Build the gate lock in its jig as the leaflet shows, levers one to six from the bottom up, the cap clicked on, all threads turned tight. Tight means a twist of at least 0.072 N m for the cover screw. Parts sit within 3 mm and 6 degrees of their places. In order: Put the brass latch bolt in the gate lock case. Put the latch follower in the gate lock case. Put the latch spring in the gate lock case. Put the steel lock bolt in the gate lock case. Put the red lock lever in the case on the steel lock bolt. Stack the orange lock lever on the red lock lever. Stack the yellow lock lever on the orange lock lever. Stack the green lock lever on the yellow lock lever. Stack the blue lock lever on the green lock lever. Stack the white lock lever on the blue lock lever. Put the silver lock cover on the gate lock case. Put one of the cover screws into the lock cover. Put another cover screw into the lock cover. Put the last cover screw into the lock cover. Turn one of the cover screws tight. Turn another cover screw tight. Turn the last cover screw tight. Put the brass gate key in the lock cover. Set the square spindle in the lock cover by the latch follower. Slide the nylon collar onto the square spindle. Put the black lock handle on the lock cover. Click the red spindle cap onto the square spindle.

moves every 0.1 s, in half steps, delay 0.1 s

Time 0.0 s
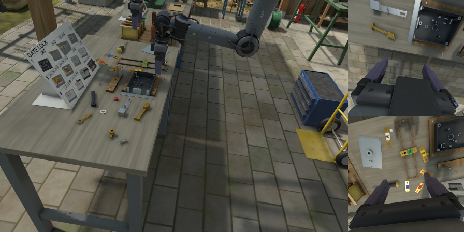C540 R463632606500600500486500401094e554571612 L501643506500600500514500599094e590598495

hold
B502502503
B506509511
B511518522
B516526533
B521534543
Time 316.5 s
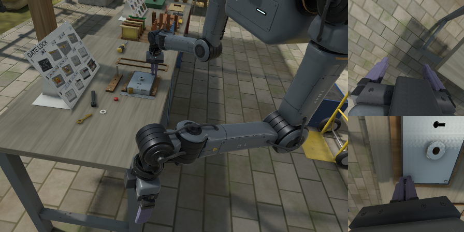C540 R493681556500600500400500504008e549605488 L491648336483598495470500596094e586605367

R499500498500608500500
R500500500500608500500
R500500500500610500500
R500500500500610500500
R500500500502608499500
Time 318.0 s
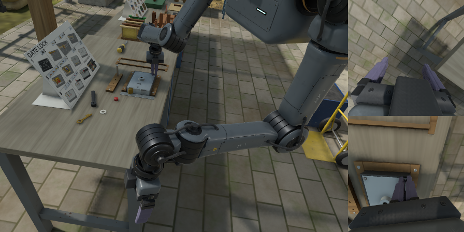C540 R493681556500600500600500505008e512595483 L491648336483598495470500596094e586605367

R500500500
hold
R500500500500498500510
hold
hold
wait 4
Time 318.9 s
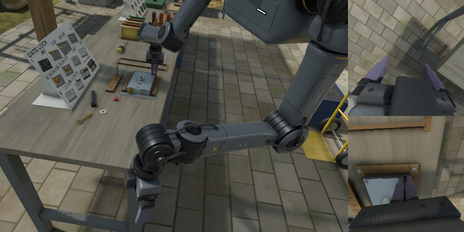C540 R493681556499600500600501501008e510594483 L491648336483598495470500596094e586605367

hold
hold
hold
R500488500
R500474500e507504502
R501464502e510506505
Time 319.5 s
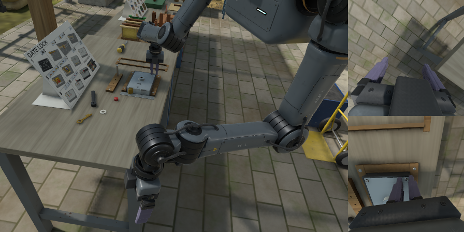C540 R493679556499600500600501501018e510594483 L491648336483598495470500596094e586605367

R501460502e507504508
R500462500
R499472498
R500486500
hold
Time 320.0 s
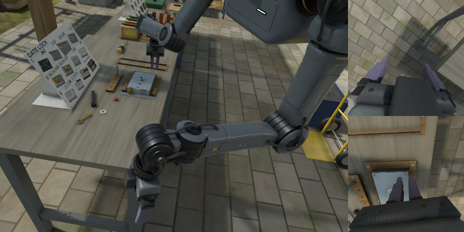C540 R493670556499600500600501501018e512595484 L491648336483598495470500596094e586605367

hold
hold
B502502503
B506508513
B511518528
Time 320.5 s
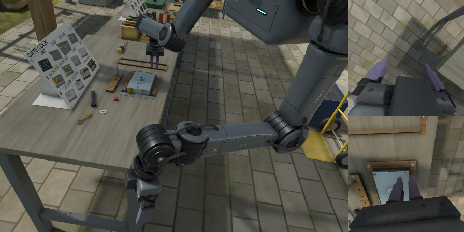C540 R492670555500600500600500502018e511595484 L492649335483598495470500595094e586605366

B515529542
B520537553
B525543562
B529546569
B532547572
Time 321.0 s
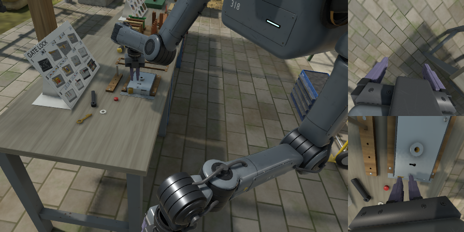C540 R466670515499600500598501521018e499595453 L507648299484598492452500588094e593605350

B533547571
B532545568
B529540563
B524534553
B519527542
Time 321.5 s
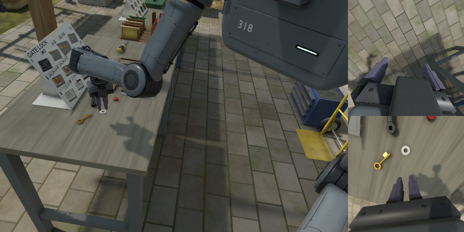C540 R440670453500600500589500545018e489595401 L536648255487598488431500573094e606605327

B514518529
B507509515
hold
hold
hold
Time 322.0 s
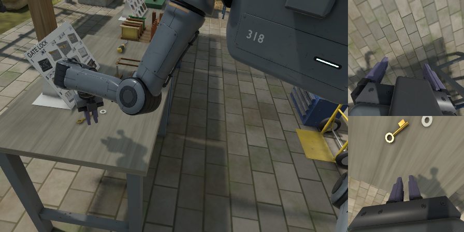C540 R436670435500600500586500552018e488595382 L546648244488598487426500567094e612605319

hold
hold
hold
R495500504502486499532
R491500511505472496500
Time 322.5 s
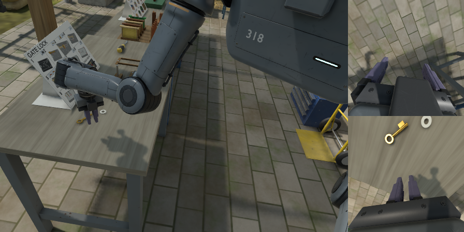C540 R436670435500600500585500553018e488595383 L546648245488598487426500567094e612605319

R486500518508458493500
R482500521508444493500
R479500521508438491500
R479500524508436488500e494504542
R479498524507434486500e494504545
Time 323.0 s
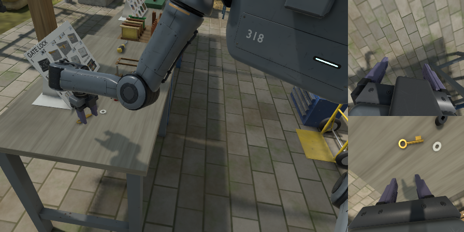C540 R431670440505600508550491586050e487596390 L546648244488598487426500567094e612605319

R479500524504434486500e492500542
R477500523504434486500
R477500523504436483500
R479500524503436482500
R477498525501436480500
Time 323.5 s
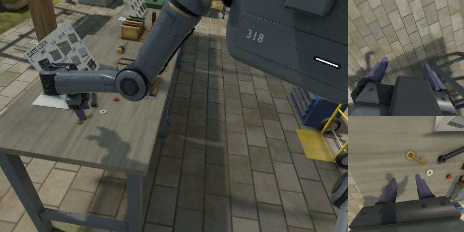C540 R425670447513598518488484598050e484596401 L546648244488598487426500567094e612605319

R479498524500436479500
R479500524500438479500
R477504523499438477500e487490530
R477514523499440477500
R483538520497452481500
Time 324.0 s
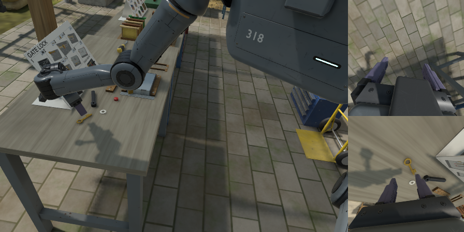C540 R419670454519594528431493572050e479593410 L546648244488598487426500567094e612605319

R488560513497468487500
R495558504500484494500
R496544498500494500500
R497524497
hold
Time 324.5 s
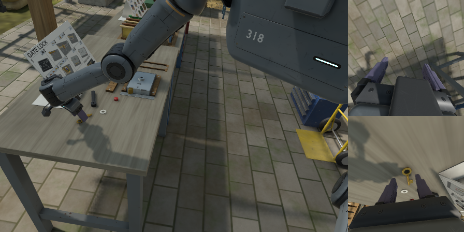C540 R417683456522593531417501556050e472588411 L546648244488598487426500567094e612605319

R500500500
hold
hold
hold
hold
R497510505500504500500
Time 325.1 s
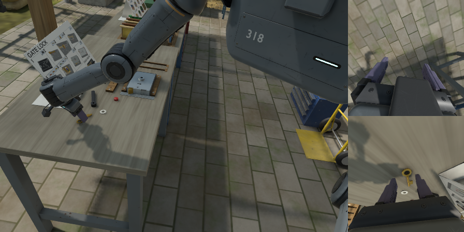C540 R417683456521593531417500556050e472588411 L546648244488598487426500567094e612605319

R494520508500506500500
R494522505
R497522500
R502514499
R499504498
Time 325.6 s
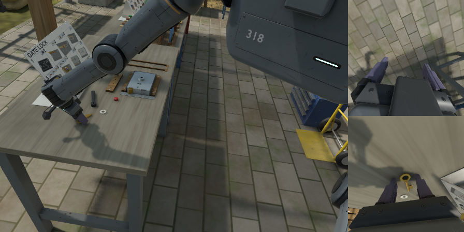C540 R416689457522593530419500558050e466583414 L546648244488598487426500567094e612605319

hold
R500500500501500502460
R500500500500500500460
R502500499500500500460
hold
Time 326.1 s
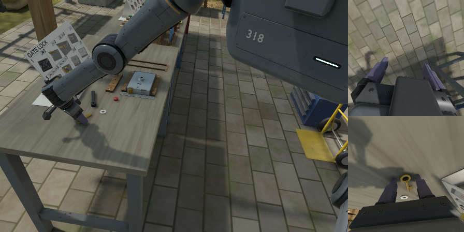C540 R416689457522593531419500558050e466583414 L546648244488598487426500567094e612605319

R500500500500500500460
R500500500500500500468
hold
hold
hold
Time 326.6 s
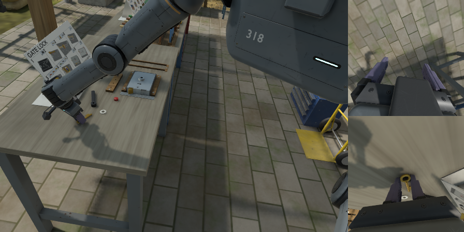C540 R416689457521593531419500558027e466583414 L546648244488598487426500567094e612605319

hold
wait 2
R500486500
R500470500
R501456502
R501444502
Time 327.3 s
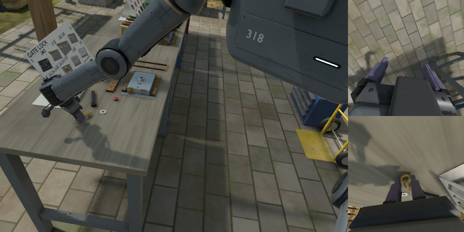C540 R416684457521593531419499558027e469585412 L546648244488598487426500567094e612605319

R500438500
R500440500
R500452500
R500468500
R500484500
